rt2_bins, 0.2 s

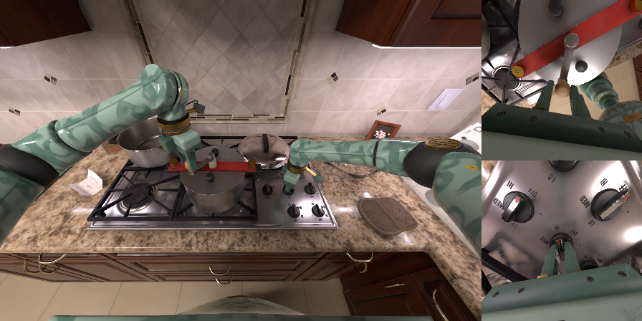R 513 -201 35, 0 0 -100, -86 51 0, 13. L 433 151 262, 0 0 -100, -66 -75 0, 31. Base. Head 0 45. Camera 111 1 596, 71 0 -71, 0 -100 0

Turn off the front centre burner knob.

0 128 128 128 128 128 128 255 135 135 128 127 128 95 183 128 128 128 128 128
